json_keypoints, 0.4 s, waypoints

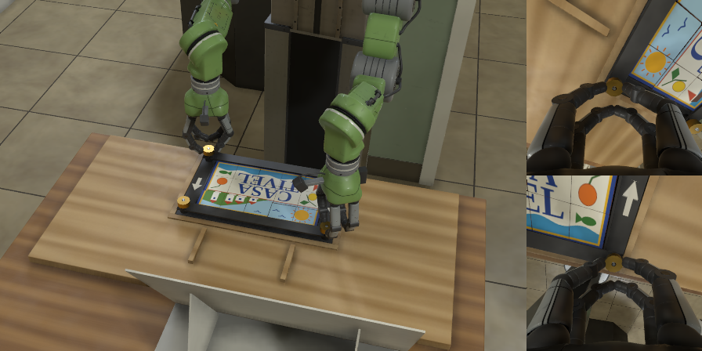R 334 -119 55, 0 0 -100, 39 -92 0, 20, tips 18 -18 147, 18 18 146, -18 6 141, -18 -6 141. L 474 213 55, 0 0 -100, -83 -56 0, 19, tips 18 17 145, 18 -17 145, -18 -5 141, -18 5 141. Base. Camera 1394 403 1004, -70 -26 -66, -35 94 1
{"right": {"points": [333.9, -118.8, 175.1, 326.3, -101.0, 55.0, 341.8, -137.8, 55.2], "thumb": [18.0, -18.0, 146.6], "index": [18.4, 18.0, 146.0], "middle": [-18.4, 5.8, 141.4], "ring": [-18.4, -5.9, 141.5]}, "left": {"points": [474.3, 213.5, 175.1, 457.8, 202.6, 55.1, 489.9, 224.0, 55.0], "thumb": [18.3, 17.2, 145.3], "index": [18.4, -17.4, 145.1], "middle": [-18.4, -4.8, 140.8], "ring": [-18.4, 5.3, 140.9]}, "base": [0.0, 0.0, 0.000]}

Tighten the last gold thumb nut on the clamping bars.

{"right": {"points": [334.6, -103.1, 175.8, 340.9, -92.1, 55.8, 328.5, -113.8, 55.8], "thumb": [18.8, -7.7, 142.8], "index": [18.4, 7.4, 142.3], "middle": [-18.4, 7.1, 142.3], "ring": [-18.4, -7.4, 142.3]}, "left": {"points": [490.7, 215.2, 175.2, 479.7, 219.1, 55.2, 501.9, 211.1, 55.2], "thumb": [18.4, -1.7, 138.5], "index": [18.4, 7.6, 134.2], "middle": [-18.4, 7.8, 135.2], "ring": [-18.4, -7.7, 135.4]}, "base": [0.0, 0.1, 0.000]}
